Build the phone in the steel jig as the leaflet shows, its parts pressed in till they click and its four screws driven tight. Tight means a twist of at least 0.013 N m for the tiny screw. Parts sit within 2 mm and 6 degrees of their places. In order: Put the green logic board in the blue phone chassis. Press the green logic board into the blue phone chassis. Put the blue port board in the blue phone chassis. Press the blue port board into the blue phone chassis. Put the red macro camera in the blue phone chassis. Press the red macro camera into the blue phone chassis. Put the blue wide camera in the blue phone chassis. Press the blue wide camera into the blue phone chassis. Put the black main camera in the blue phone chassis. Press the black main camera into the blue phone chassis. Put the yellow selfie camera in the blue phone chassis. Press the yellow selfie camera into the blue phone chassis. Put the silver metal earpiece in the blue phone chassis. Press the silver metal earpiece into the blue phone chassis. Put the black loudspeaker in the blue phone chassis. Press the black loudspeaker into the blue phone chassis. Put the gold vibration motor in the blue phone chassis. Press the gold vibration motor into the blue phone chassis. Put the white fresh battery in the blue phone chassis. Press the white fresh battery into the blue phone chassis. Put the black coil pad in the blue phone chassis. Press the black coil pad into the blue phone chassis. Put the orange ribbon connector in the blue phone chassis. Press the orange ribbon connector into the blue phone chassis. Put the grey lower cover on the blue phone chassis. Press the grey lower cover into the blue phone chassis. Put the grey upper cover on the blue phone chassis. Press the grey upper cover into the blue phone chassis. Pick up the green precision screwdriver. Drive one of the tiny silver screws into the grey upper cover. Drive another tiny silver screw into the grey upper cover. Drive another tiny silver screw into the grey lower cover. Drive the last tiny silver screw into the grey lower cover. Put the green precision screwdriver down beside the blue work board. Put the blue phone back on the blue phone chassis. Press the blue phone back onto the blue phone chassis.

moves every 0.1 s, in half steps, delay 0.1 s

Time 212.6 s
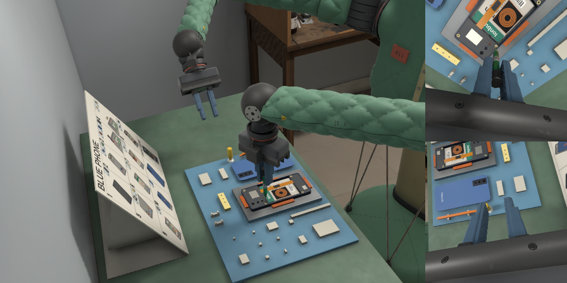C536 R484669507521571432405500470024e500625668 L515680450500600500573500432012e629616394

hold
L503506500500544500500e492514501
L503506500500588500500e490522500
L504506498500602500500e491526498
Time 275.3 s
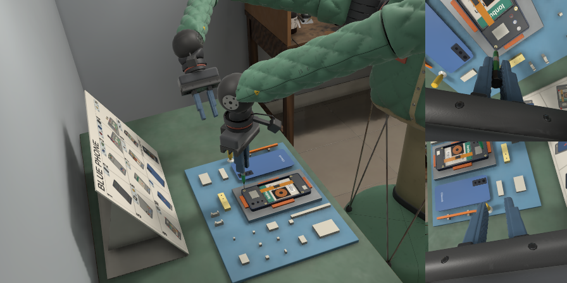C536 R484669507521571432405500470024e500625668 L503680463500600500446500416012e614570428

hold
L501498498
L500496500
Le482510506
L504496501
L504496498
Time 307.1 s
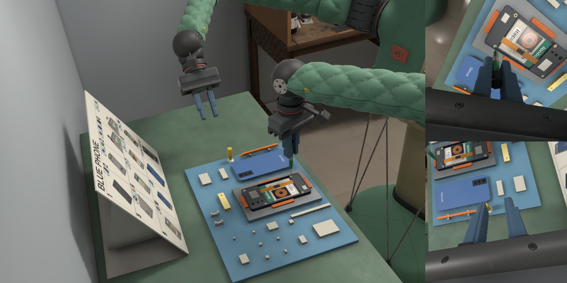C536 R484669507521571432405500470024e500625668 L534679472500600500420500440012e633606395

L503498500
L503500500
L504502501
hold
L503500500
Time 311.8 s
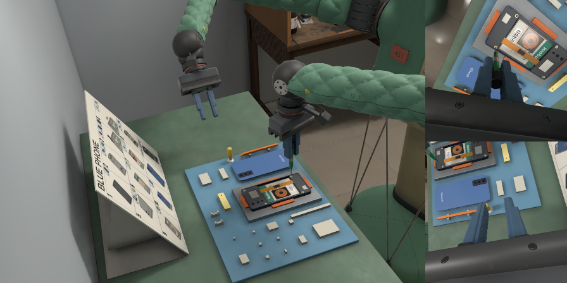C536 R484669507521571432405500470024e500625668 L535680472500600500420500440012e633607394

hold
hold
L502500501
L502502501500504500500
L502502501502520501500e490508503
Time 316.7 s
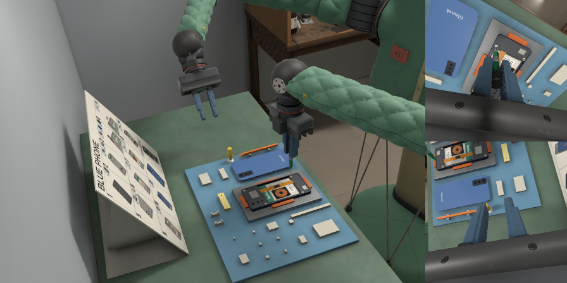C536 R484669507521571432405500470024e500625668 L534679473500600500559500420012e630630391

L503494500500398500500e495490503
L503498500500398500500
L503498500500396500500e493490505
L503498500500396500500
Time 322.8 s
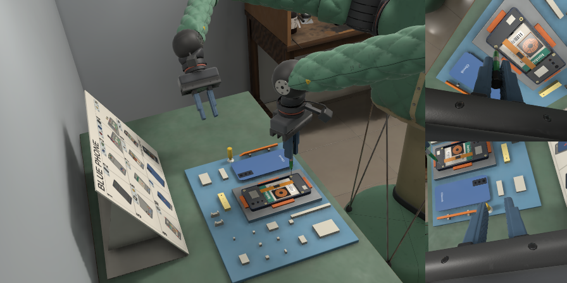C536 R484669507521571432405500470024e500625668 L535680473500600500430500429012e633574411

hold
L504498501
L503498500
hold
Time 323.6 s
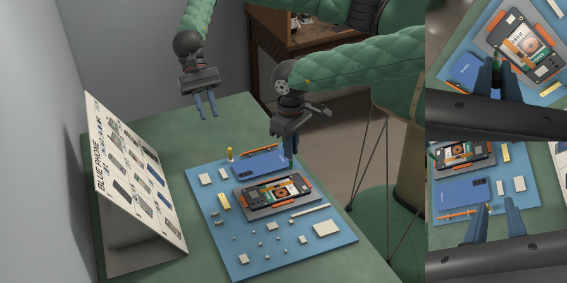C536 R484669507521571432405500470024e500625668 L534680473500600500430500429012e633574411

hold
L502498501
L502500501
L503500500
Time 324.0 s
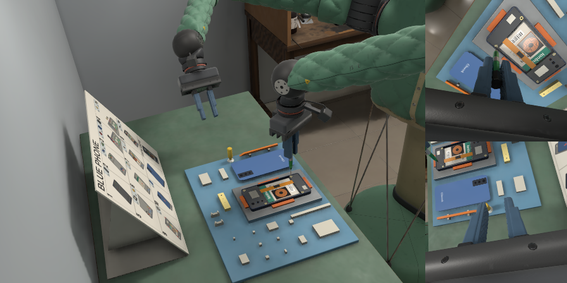C536 R484669507521571432405500470024e500625668 L534680473500600500430500429012e633574411

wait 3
L506498499
L504498498
L502498497
L501498498
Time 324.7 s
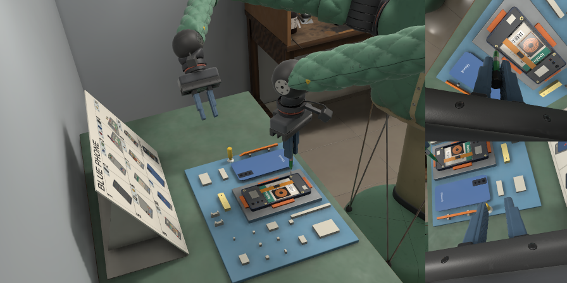C536 R484669507521571432405500470024e500625668 L535680473500600500430500429012e633574411

L502498501
L503498500
L504498498
hold
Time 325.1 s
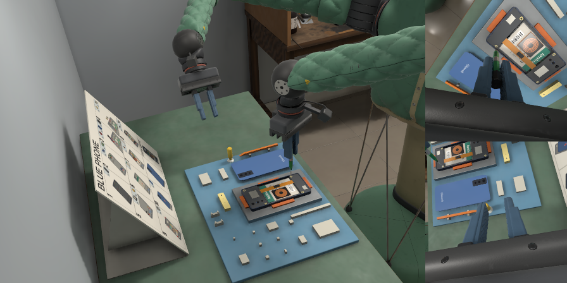C536 R484669507521571432405500470024e500625668 L534680473500600500430500429012e633574411

L502498501
L503498500
L504498498
hold
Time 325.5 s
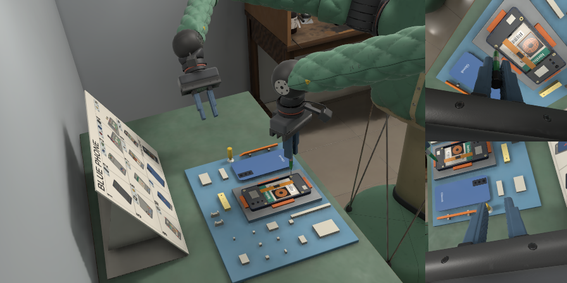C536 R484669507521571432405500470024e500625668 L535680473500600500430500429012e633574411

L503500500
hold
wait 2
L504502498500504500500
L504504498500520500500e487516497
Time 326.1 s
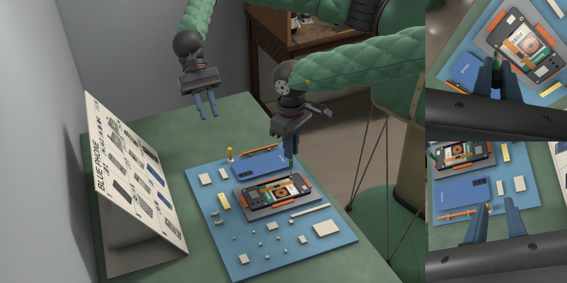C536 R484669507521571432405500470024e500625668 L535680473500600500430500429012e633574411

L504502498500540500500
L503502500500568500500
L503502500500594500500e487548475
L504502498501606498500
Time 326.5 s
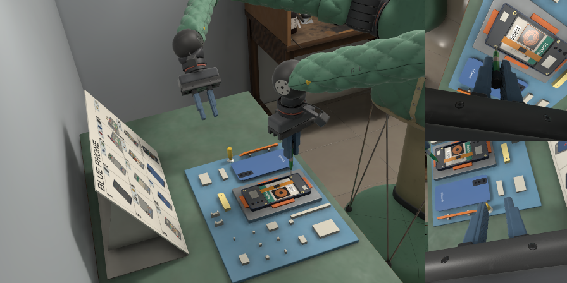C536 R484669507521571432405500470024e500625667 L535680473500600500412500453012e633578408

L506502499500606500500e487550477
L503502500500606500500
L503502500500606500500e486546482
L503502500501606498500
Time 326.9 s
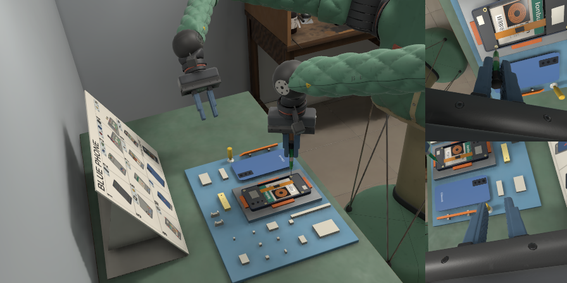C536 R484669507521571432405500470024e500625668 L535680473500600500405500531012e634587403

L503502500500606500500e487546485
L504502498500608500500
L504502498500606500500e489540489
L503502500500608500500
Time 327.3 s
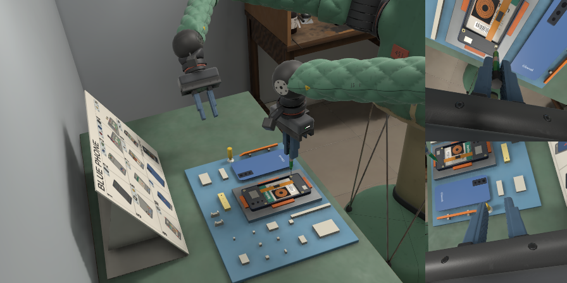C536 R484669507521571432405500470024e500625668 L535680473500600500456500590012e633595399

L504502501500610500500e486538492
L504502498500606500500
L504502498500604500500e485538493
L503502500498608499500
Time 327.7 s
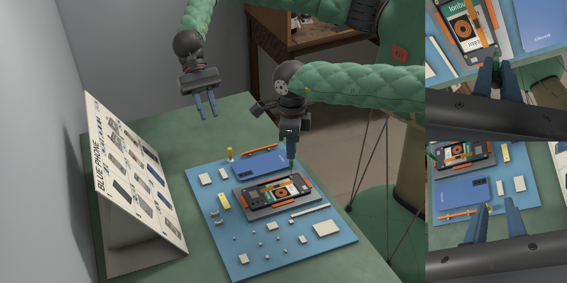C536 R484669507521571432405500470024e500625668 L535680473500600500535500594012e633601396

L503502500498608499500e487532495
L503502500500606500500
L503502500500606500500e489532494
L504502498500608500500
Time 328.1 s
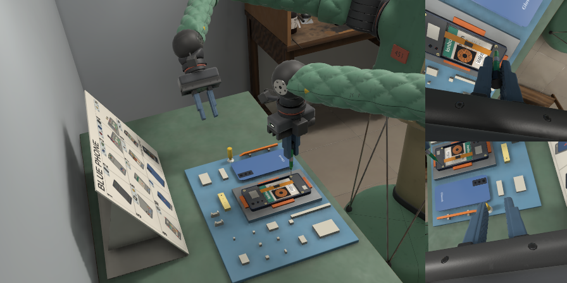C536 R484669507521571432405500470024e500625668 L535680473500600500592500540012e632607395

L503502500500610500500e488532496
L503502500500606500500
L504502501500606500500e490528497
L506502499500606500500
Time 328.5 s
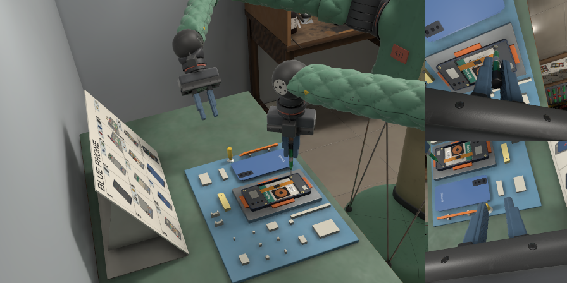C536 R484669507521571432405500470024e500625668 L535680473500600500592500461012e632612393

L504502498501610498500e488528499
L503502500501606498500
L503502500500604500500e488530499
L503502500500606500500e491524498
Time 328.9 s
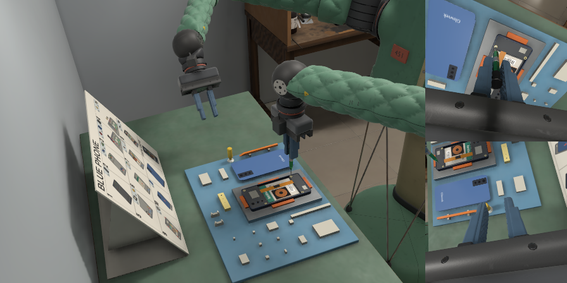C536 R484669507521571432405500470024e500625668 L535680473500600500535500406012e632616392

L503502500500602500500
L503502500500564500500
hold
L504502498500504500500
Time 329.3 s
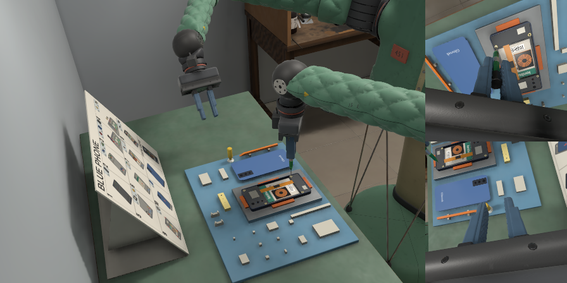C536 R484669507521571432405500470024e500625668 L535680473500600499470499405012e631620392

hold
hold
L503496500
L503490500500498500500
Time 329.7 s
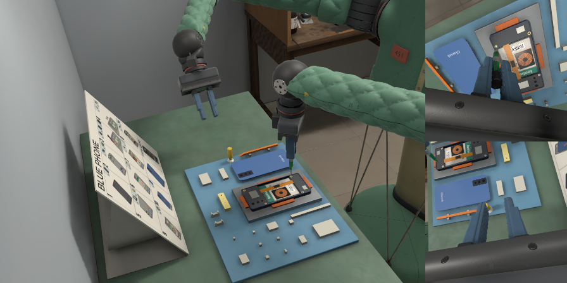C536 R484669507521571432405500470024e500625668 L535680473500600499468499405012e631620392

L504490498500484500500e495496503
L504492498500466500500e495494503
L503492500500436500500e493490505
L503496500500408500500e493490505
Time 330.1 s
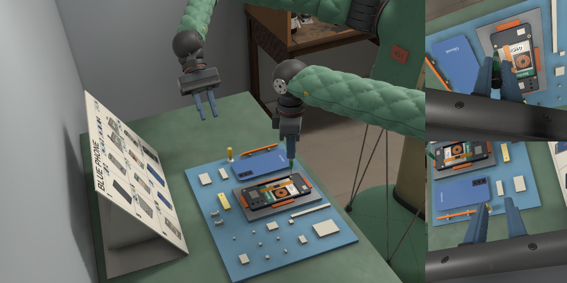C536 R484669507521571432405500470024e500625668 L535680473500600499481500402012e632618392

L503498500500394500500
L503498500500392500500e496486505
L501498498499394502500
L503496500499394502500e494484508
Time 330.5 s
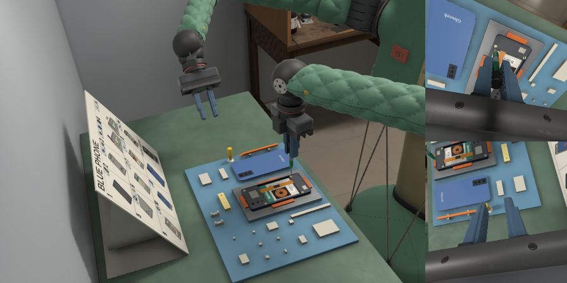C536 R484669507521571432405500470024e500625668 L535680473501600500554500416012e632615393

L504498501500392500500
L503496500500392500500e494482508
L503498500500394500500
L503496500500392500500e493482509
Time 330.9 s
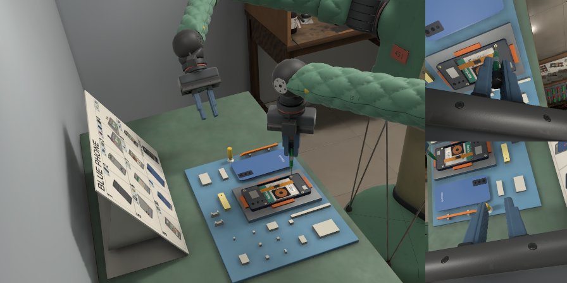C536 R484669507521571432405500470024e500625668 L535680473501600500598499480012e632610394

L503498500500394500500
L503496500500396500500e493480509
L503496500500392500500
L503496500499394502500e491482511
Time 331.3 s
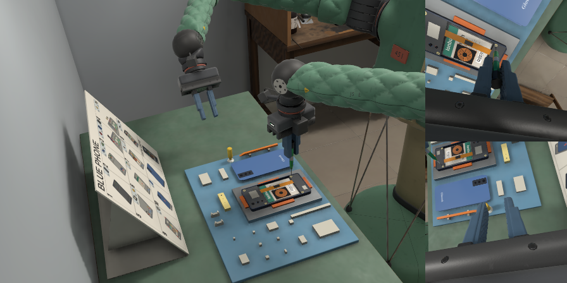C536 R484669507521571432405500470024e500625668 L535679473501600500582499558012e633604395

L503498500499392502500e492478514
L502496501500392500500
L503496500500392500500e492478514
L503498500500394500500e495472513
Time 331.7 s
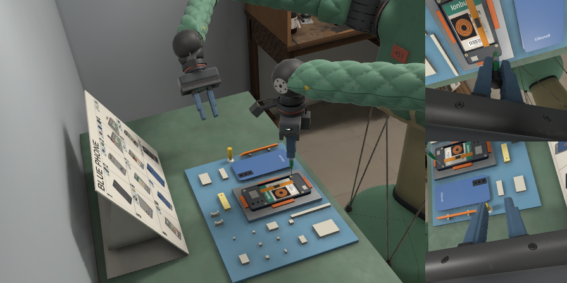C536 R484669507521571432405500470024e500625668 L535679473501600500514500599012e633598398

L503496500502394501500
L503496500500394500500e490476515
L504498498500394500500
L503498500499392502500e491470521
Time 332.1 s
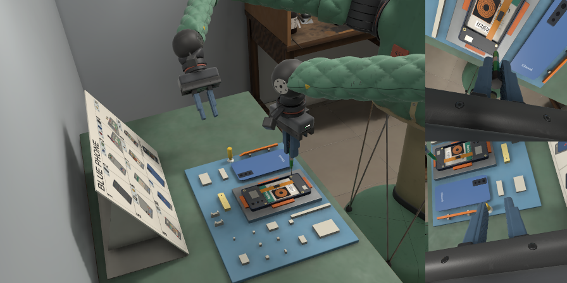C536 R484669507521571432405500470024e500625668 L535679473501600500438500579012e633591401

L503496500499394502500
L502494501500392500500e489466524
L503496500500392500500
L504498498500392500500e489466527
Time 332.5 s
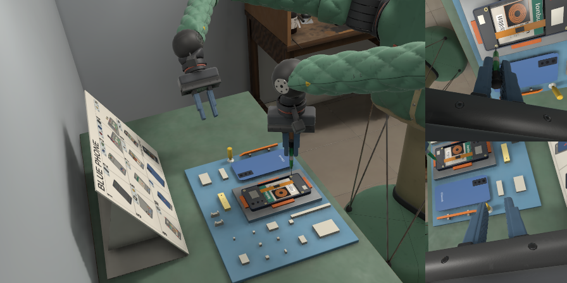C536 R484669507521571432405500470024e500625668 L535679473500600500400500509012e634583405

L504498498500392500500
L503496500499400502500e487466530
L503496500499440502500
hold
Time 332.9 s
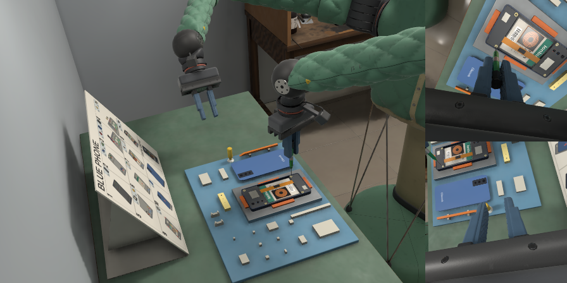C536 R484669507521571432405500470024e500625668 L535679473500600500424500435012e634573411

L503498500500496500500
hold
hold
L503498500
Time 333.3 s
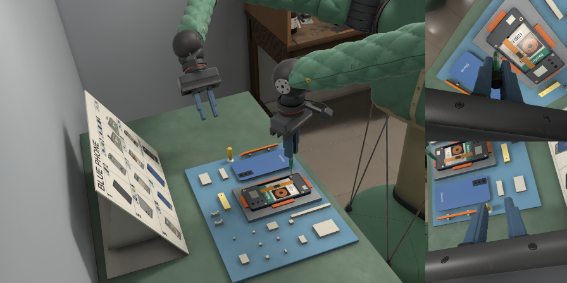C536 R484669507521571432405500470024e500625667 L535679473500600500431500428012e634572412

L503500500
L503502500
L503502500
hold
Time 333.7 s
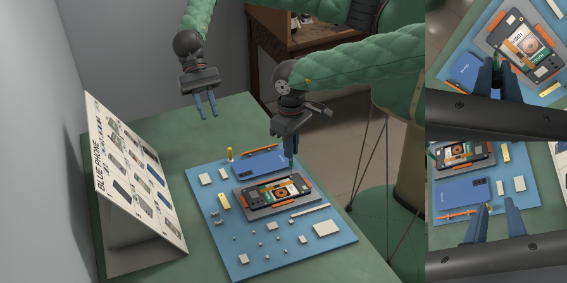C536 R484669507521571432405500470024e500625668 L535680473500600500431500428012e633572412

hold
L503500500
L503502500500502500500
L503502500500520500500
L503502500500542500500
L503502500500570500500e489540479
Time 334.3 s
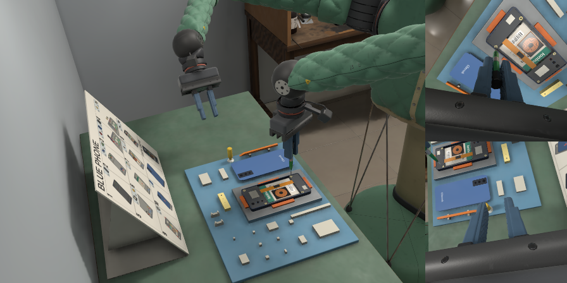C536 R484669507521571432405500470024e500625668 L535680473500600499426500432012e633573411

L503502500503592500500e489546476
L504502498503600500500
L504502498500604500500e488554473
L503502500500606500500e487550477
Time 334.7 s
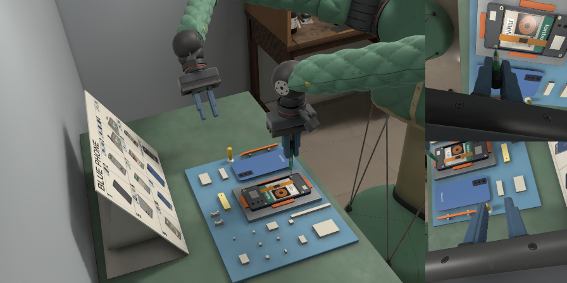C536 R484669507521571432405500470024e500625667 L535680473500600500401500489012e633581406

L503502500500604500500
L503502500500604500500e488546483
L503502500500606500500
L503502500501604498500e487544485
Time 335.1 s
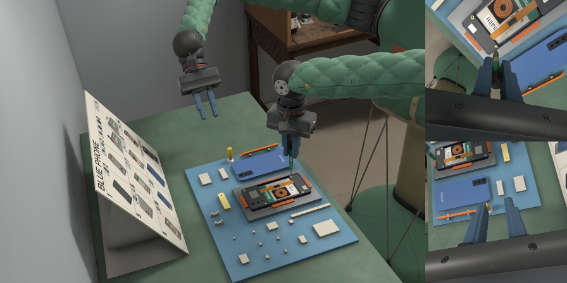C536 R484669507521571432405500470024e500625668 L535680473500600500423500563012e633589402

L503502500501606498500
L504502501500608500500e487540487
L506502499500608500500
L504502498500604500500e486540492
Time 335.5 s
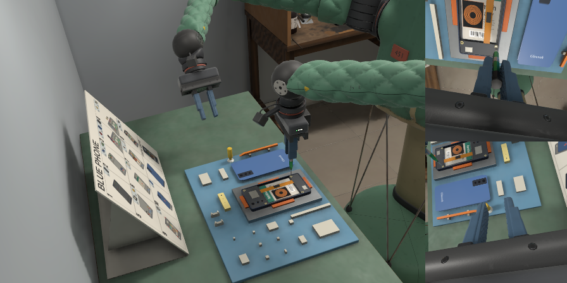C536 R484669507521571432405500470024e500625668 L535680473500600500490500600012e633597398

L503502500500602500500e488536493
L503502500500604500500
L503502500500606500500e488536493
L503502500500606500500
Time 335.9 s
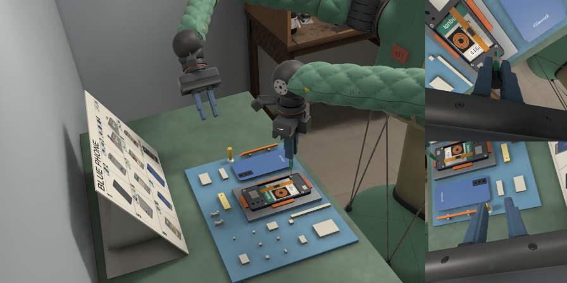C536 R484669507521571432405500470024e500625668 L535680473500600500564500577012e633603396

L503502500500604500500e489532494
L503502500501604498500
L503502500500606500500e489532494
L503502500500604500500
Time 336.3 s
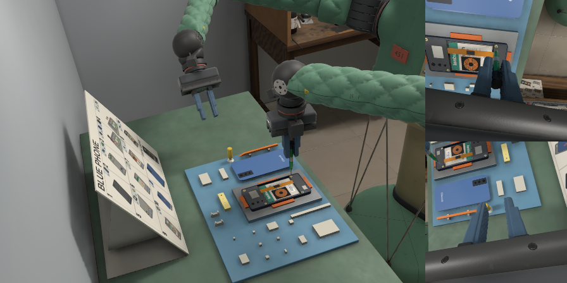C536 R484669507521571432405500470024e500625668 L535680473500600500600500507012e632609394

L504502498500606500500e491530495
L503502500500604500500
L503502500500604500500e490528497
L503502500500604500500
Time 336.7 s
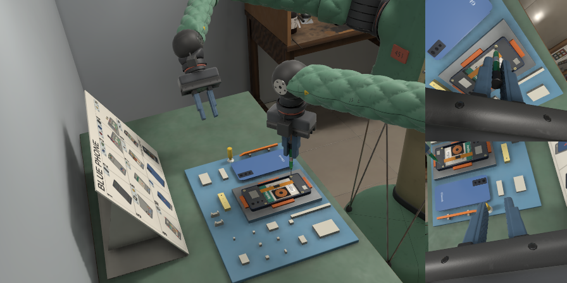C536 R484669507521571432405500470024e500625668 L535680473500600499576500434012e632613393

L504502498501606498500e494528495
L504502498501606498500
L503502500500598500500e491526498
L503502500500560500500
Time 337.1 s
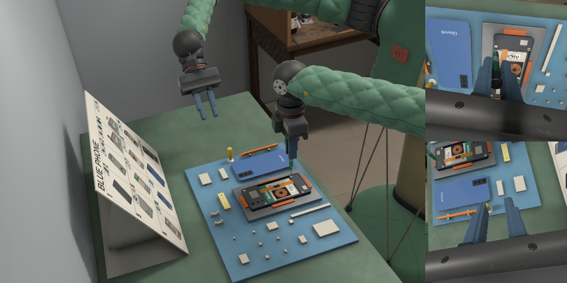C536 R484669507521571432405500470024e500625668 L535680473500600500506500400012e631618392

L503502500502524501500
hold
L503502500500500500500
hold
